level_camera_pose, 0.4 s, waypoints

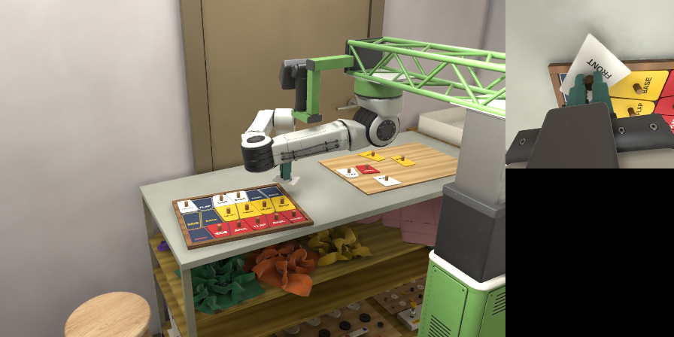R 105 684 1520, 0 100 0, 45 0 -89, 12. Base. Camera 762, -1 39 92, 100 3 0
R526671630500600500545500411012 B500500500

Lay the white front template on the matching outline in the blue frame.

R509672627499600500498500400000
